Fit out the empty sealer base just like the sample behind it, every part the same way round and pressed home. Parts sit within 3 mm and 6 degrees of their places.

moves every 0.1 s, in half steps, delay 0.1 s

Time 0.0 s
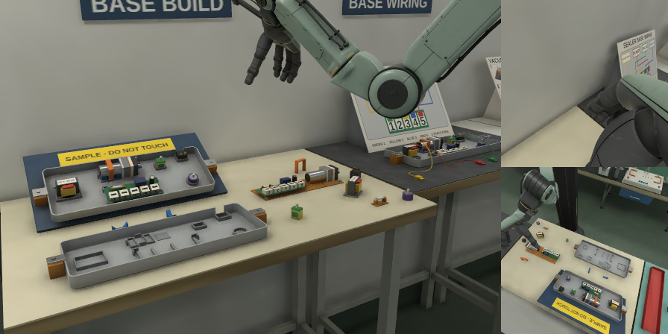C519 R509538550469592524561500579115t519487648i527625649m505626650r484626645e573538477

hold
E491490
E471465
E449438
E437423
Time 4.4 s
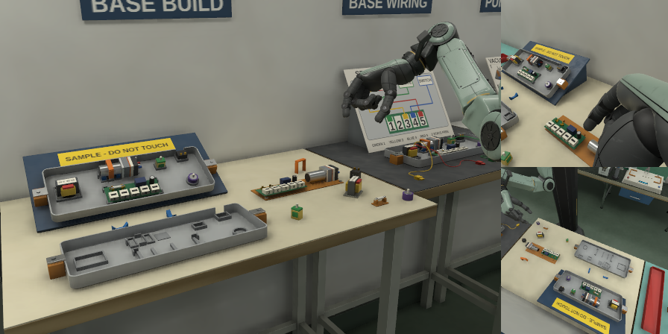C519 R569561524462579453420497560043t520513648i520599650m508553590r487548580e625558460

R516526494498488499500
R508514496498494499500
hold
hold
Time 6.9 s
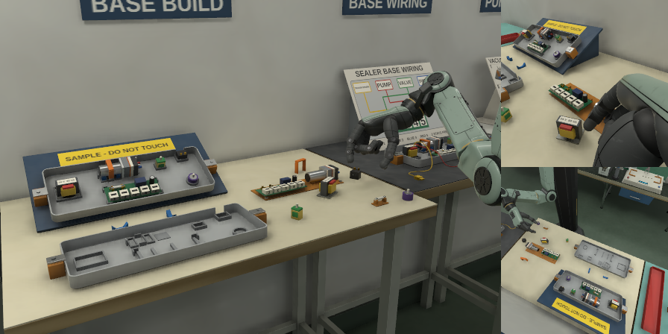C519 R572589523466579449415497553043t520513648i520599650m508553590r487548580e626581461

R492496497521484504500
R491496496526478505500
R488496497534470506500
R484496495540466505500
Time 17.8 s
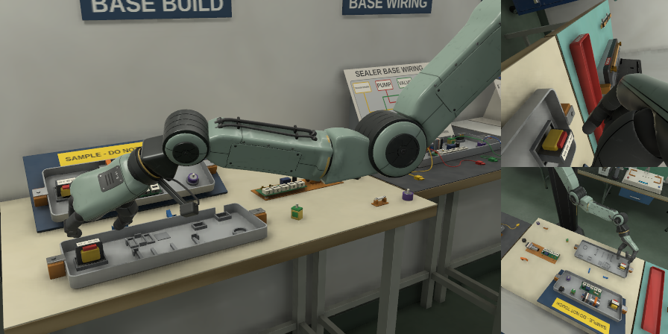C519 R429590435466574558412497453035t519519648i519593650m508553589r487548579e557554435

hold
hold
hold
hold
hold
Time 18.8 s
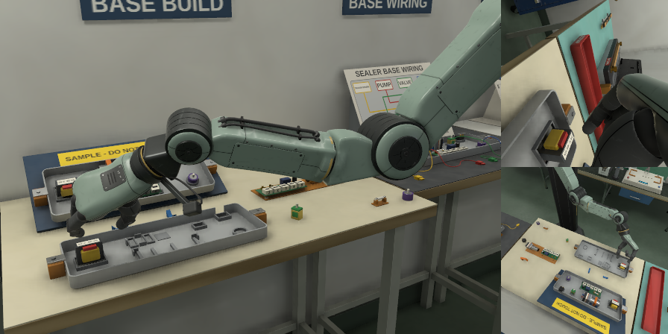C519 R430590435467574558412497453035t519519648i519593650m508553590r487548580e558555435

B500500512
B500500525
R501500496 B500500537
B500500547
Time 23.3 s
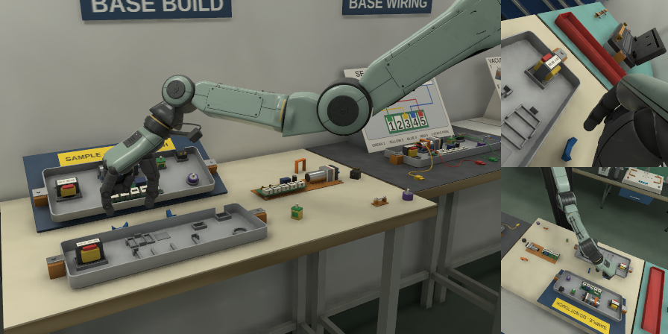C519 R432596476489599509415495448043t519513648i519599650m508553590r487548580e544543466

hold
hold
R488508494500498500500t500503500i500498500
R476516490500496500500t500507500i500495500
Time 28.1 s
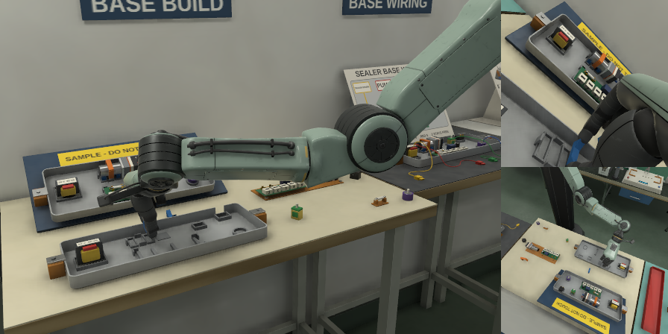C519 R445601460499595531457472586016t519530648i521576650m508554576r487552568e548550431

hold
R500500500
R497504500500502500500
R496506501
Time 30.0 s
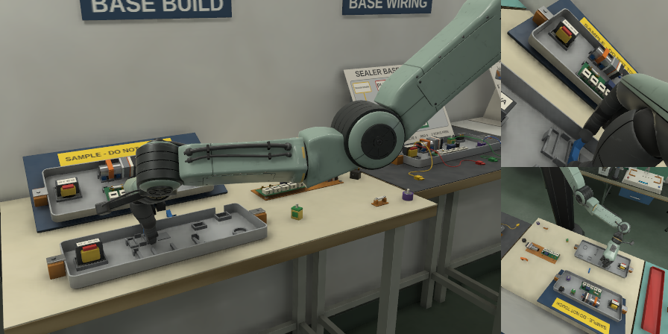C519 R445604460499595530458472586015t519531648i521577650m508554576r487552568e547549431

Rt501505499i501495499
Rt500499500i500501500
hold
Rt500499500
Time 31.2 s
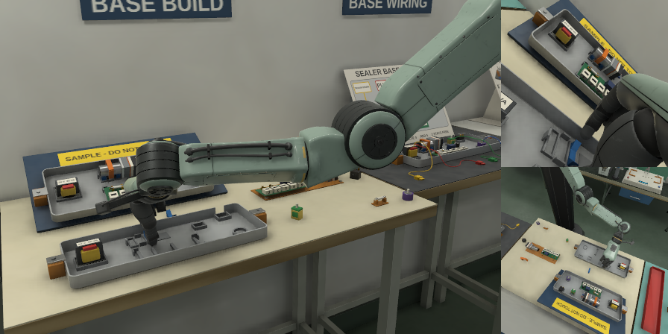C519 R445603460499595531458472586023t519525648i520584649m508551585r487550574e547549431

R501508502t501498501m499501503r500499503
Rt501502500i500501500
R500504503t501508499i501494499m500501499r500500498
R500502503t501513498i501489498m500500496r500500496
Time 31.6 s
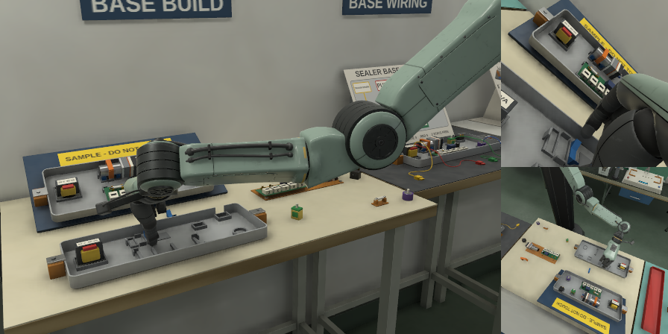C519 R445604459499595530458472586021t520528648i520584649m508552588r487548579e547549431

R500496503t500498501i499502501m500500501r500500501
R500486500t499493501
R502478499t499491501
R501470494t500496500
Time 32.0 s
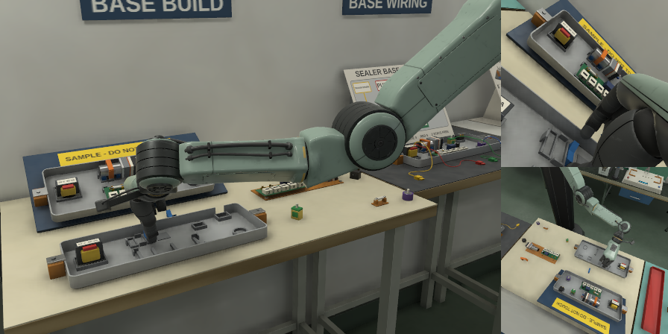C519 R445602460499595531458472586022t519528649i520585650m508552589r487548580e547549431

R503466480t500499500
R507466468t500501500
R506474467
R505484472
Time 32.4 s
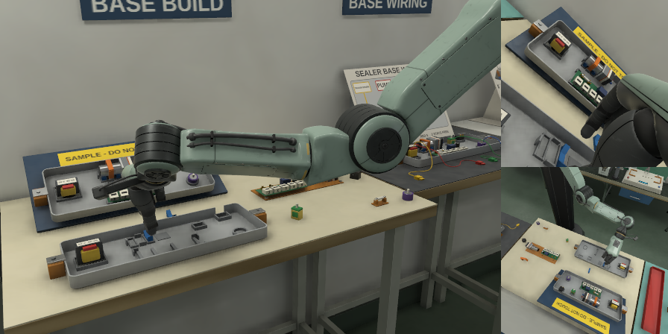C519 R446594454499595531458472586024t519526649i519586650m508552589r487548580e548550428

R503494483
hold
hold
hold
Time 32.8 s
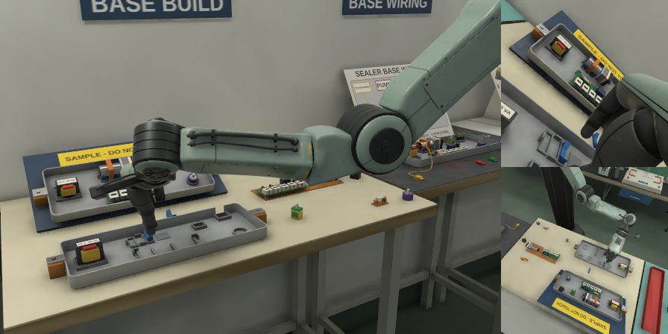C519 R446594452499595531458472586024t519526649i519586650m508552589r487548580e548550427

R510490508499498498500
R520482515500496497500t500496500i500504500
R538482527499492496500t500493500i500507500
R554482538497490492500
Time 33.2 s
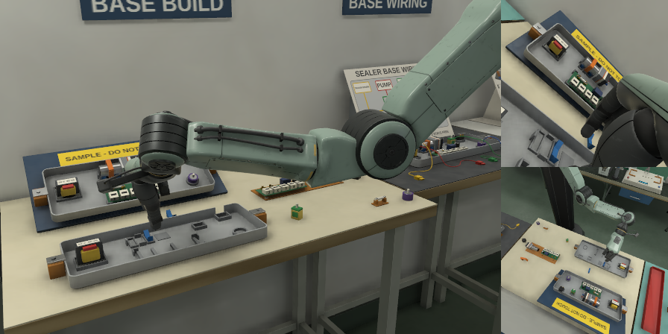C519 R449591454500595531456473585027t519524649i520588650m508552589r487548580e550552428

R565486547496488491500
R573486552498486490500
R582490557498484487500
R592492565497484485500
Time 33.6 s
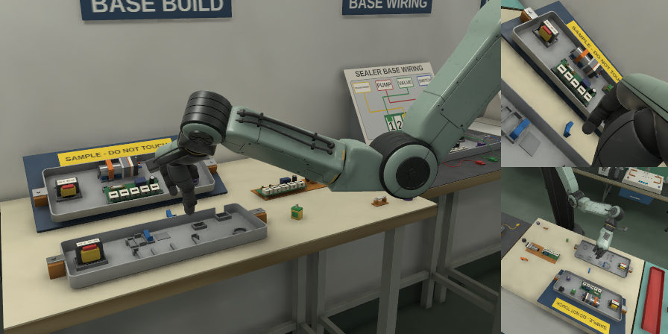C519 R464588464503596528445478581034t519519649i519593650m508552589r487548580e563563435

R597496569497482485500
R598502570499480484500
R593506567500482486500
R582508557501484487500
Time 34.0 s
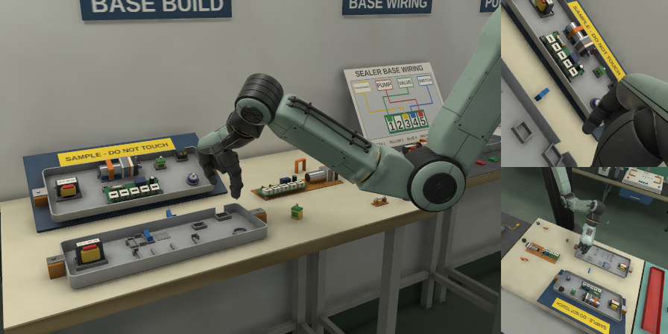C519 R486587480509596527432486572034t519519649i519593650m508552589r487548580e579573442

R569510549501486487500
R558510540500490490500
R546508531500492493500
R533506523501494494500
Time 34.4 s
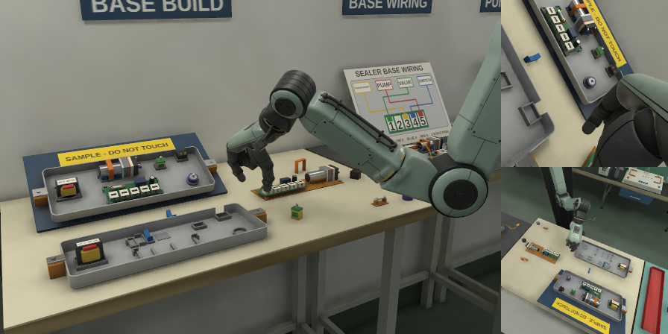C519 R502589491514595529423492564034t519519649i519593650m508552589r487548580e594578447

R521504517501496494500
hold
hold
hold
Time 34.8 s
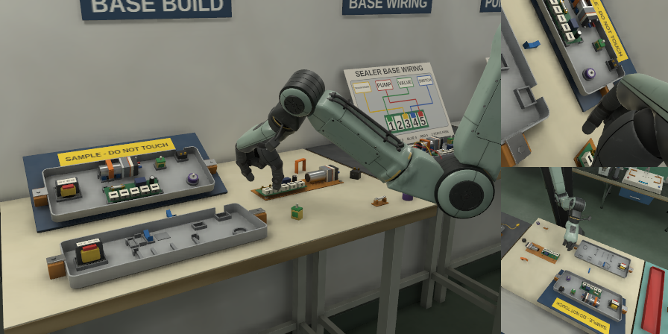C519 R505590493515594529422494562034t519519649i519593650m508552589r487548580e596579447

hold
B497500500
B487500500
B473500500
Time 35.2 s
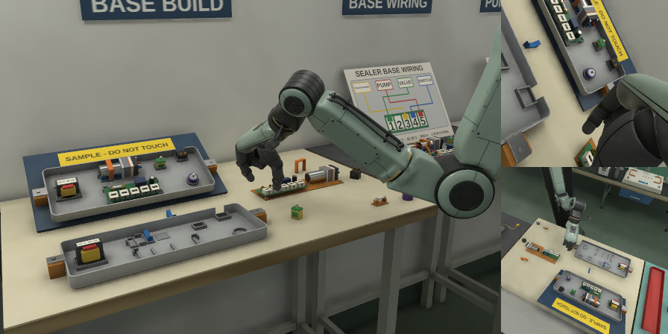C519 R506590492516594529422494562034t519519649i519593650m508552589r487548580e597579446

R507496495 B461500500
B457500499
B460500499
B469500500
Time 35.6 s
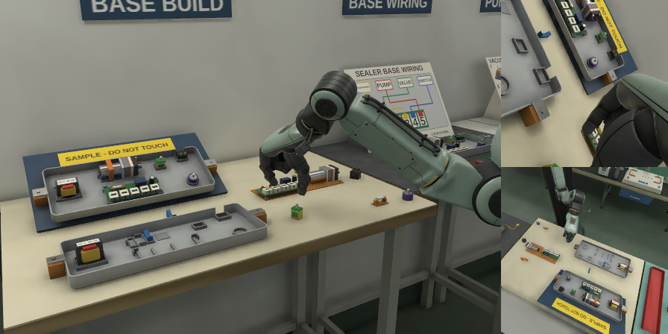C519 R522589481515594530422493562034t519519649i519593650m508552589r487548580e612579436

B483500500
hold
hold
hold
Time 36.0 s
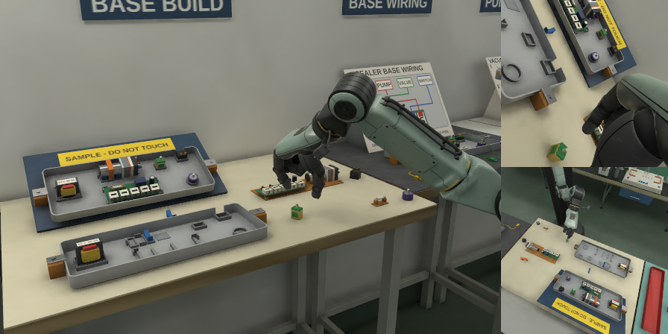C519 R525590479516594529422494562034t519519649i519593650m508552589r487548580e616579433

hold
hold
hold
hold
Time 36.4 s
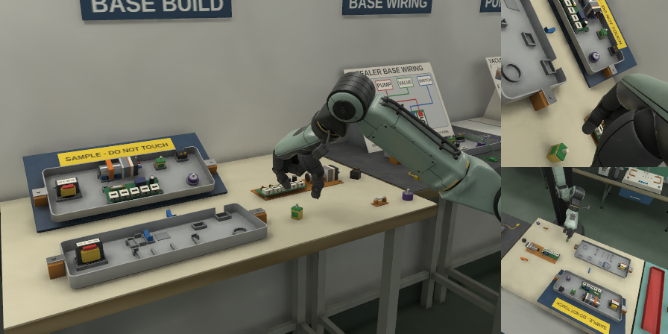C519 R525590479516594529422494562034t519519649i519593650m508552589r487548580e616579433

R502508499
R506516498
R506518498
R503514498
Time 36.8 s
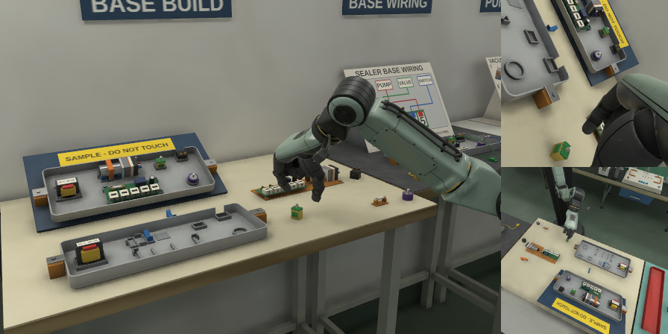C519 R525592479516594529422494562034t519519649i519593650m508552589r487548580e617579433

R500508500
hold
hold
hold
R495508513500498500500t500506500i500496500
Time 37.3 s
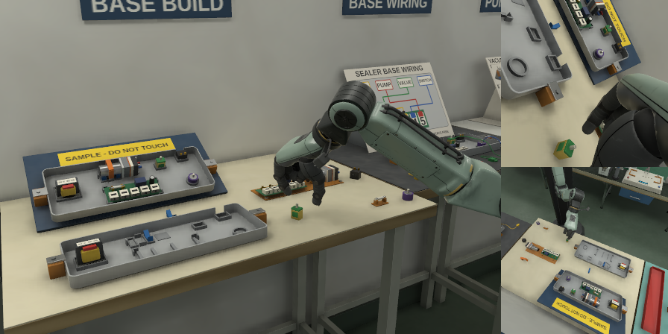C519 R526594479516594529422494562034t519519649i519593650m508552589r487548580e618580433

R491516529t500507500i500494500
R492524530498498501500
R492530523t500505500i500494500
R495532513501498502500t500504500i500494500
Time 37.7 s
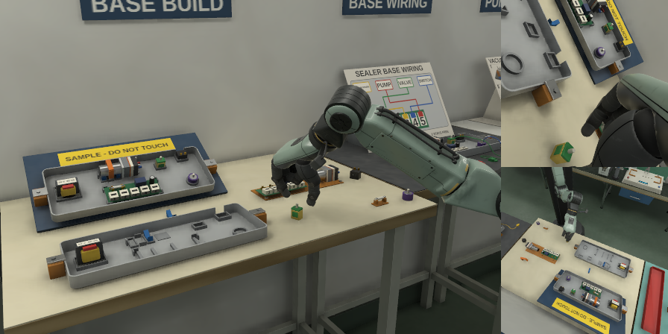C519 R524597484515595529421494561026t519525649i520588650m508552589r487548580e618579434

R497528507t500504500i500494500
R500522503t500504500i501494500
R501516502t500504500i501494500
Rt500505500i501494500
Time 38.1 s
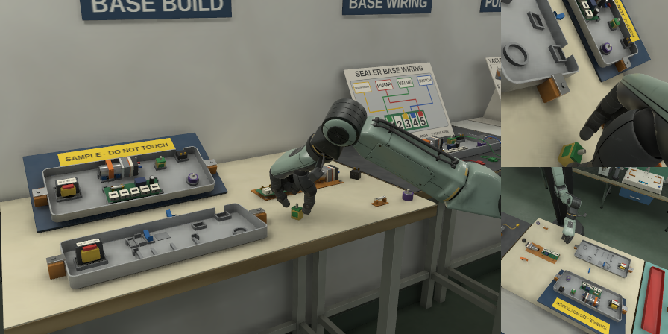C519 R523604486515594529421494561017t519531649i520581650m508552589r487548580e620580434

R502502499t500505500i500494500
Rt500505500i500494500
Rt500505500i500494500
Rt500501499i500497499
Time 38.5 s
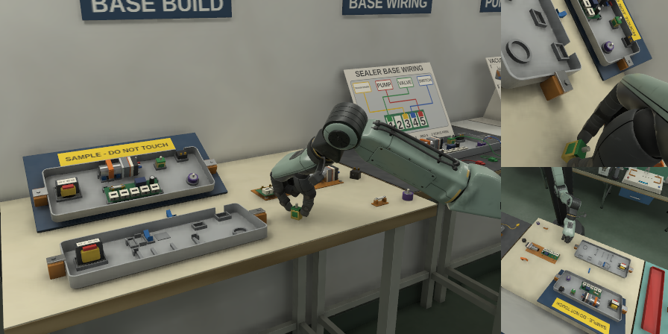C519 R523604486515594529421493561009t520535649i521575651m508552589r487548580e620580434

Rt500507498i501492497m500500499r500500498
Rt501514496i502486495m500500496r500500496
Rt502519494i503483494
Rm500500496r500500496
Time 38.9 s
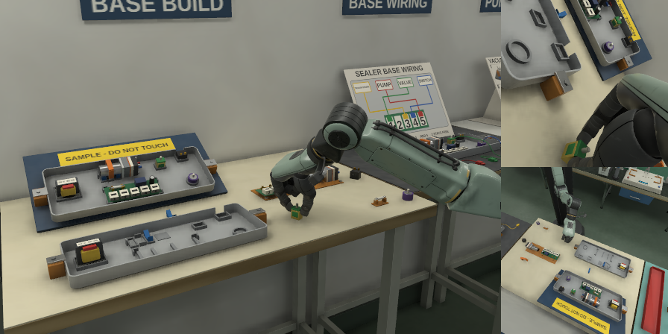C519 R523604486514594529421493561007t519536649i521572650m508553588r487548578e620580434

Rm500500496r500500497
Rm500500496r500500497
Rm500500496r500500497
R500498500
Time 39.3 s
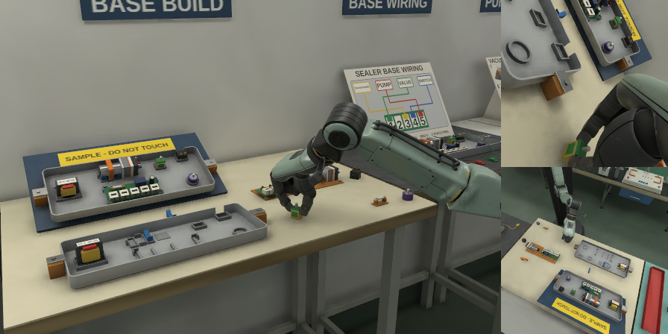C519 R523604486514594529421493561006t519537648i521572650m508553582r487548573e620580434

R497486500m500500496r500501497
R494472499500496500500
R485460496500490500500m500500497r500501497
R471454494500482500500m500501498r500501498
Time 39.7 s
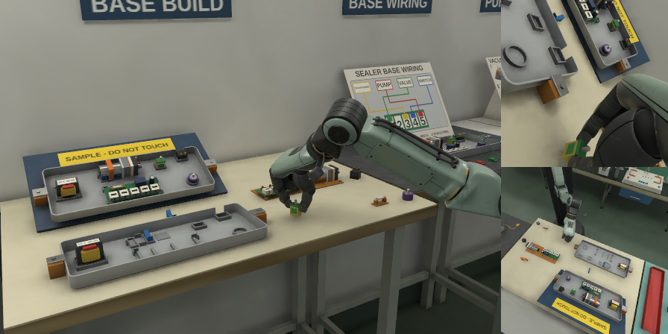C519 R522600485514594530419493559006t519537648i521572650m508553578r487549570e618579434

R450456489500470500500
R432466484499458498500r499502499
R417476483500450500500
R410482480498444501500
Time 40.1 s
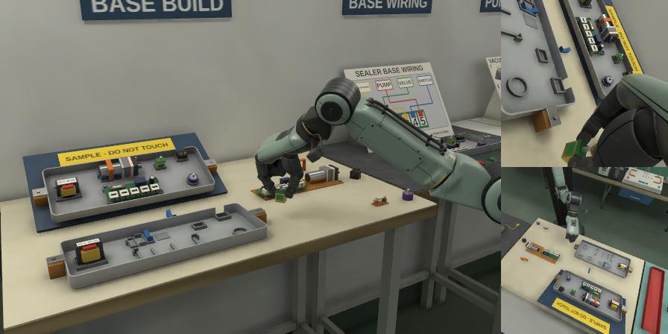C519 R512592483508594532409494541007t519537648i521572650m508554576r487551568e611577437

R407490480498440501500
R407498480500442503500
R413504481500446503500
R420506483498448504500
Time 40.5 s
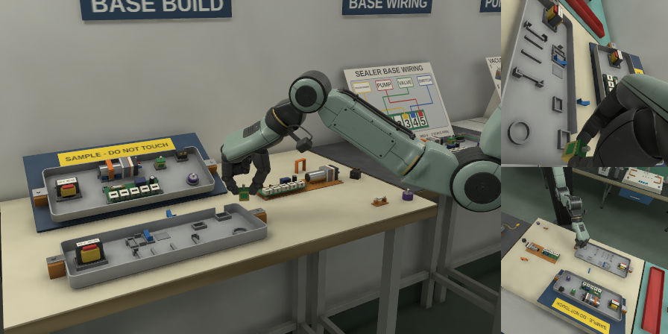C519 R489590478492594532400494493007t519537648i521572650m508554576r486552568e596571443

R429512486497454502500
R439518487498462501500
R451526490500470503500
R465534493500476503500
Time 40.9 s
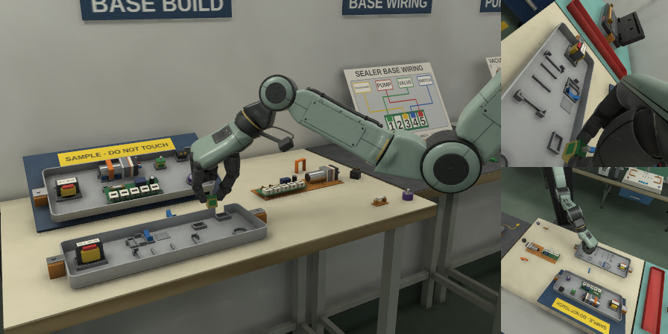C519 R473593474482594528408494462007t519537648i521572650m508554576r486552568e587564448

R482534495498486501500
R492526499
R499516498498498501500t503518495
hold
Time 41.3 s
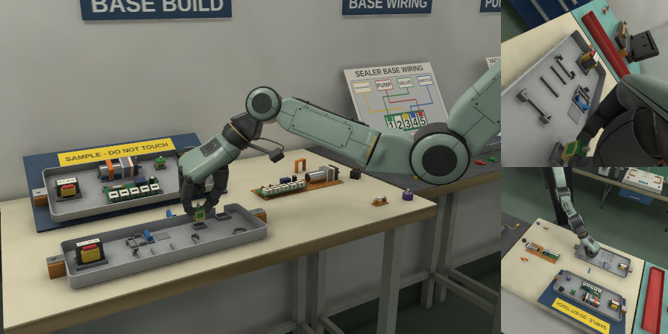C519 R469599474480594526411494454007t519537648i521572650m508554576r486552568e585563449

hold
hold
R498504501500502500500
R498506501500504503500
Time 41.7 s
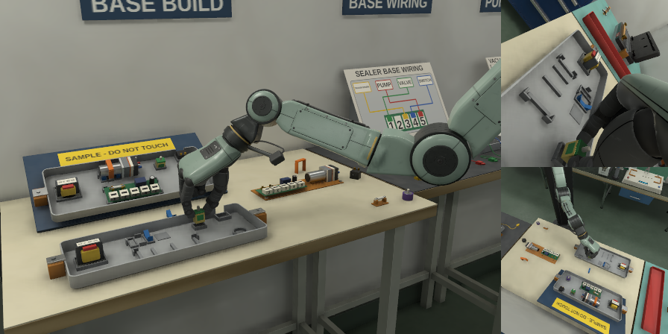C519 R469600473479594525412493453007t520537648i521572650m508554576r486552568e585563449

R500508500
R501510502
R501512502498502501500
R502512499500504503500
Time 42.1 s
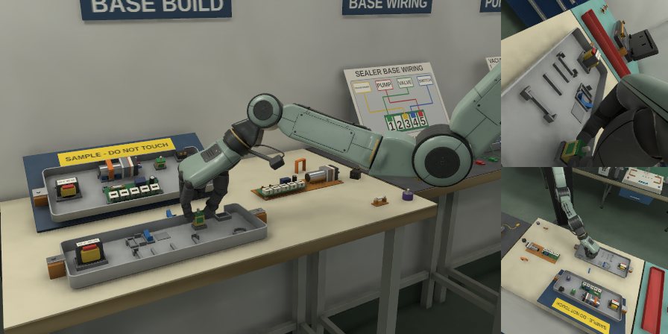C519 R469601474478594526411492455007t520537648i521572650m508554576r486552568e586564448

hold
hold
R500508500
R500508500499500498500
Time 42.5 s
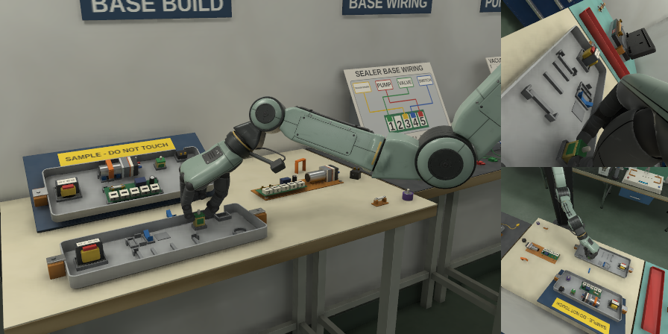C519 R469602474477594526410490457007t519537648i521572650m508554576r486552568e587565448

hold
Rt504521494i503480493
R500510497t505529490i505473489
R500514497498502501500t505530489i505472488
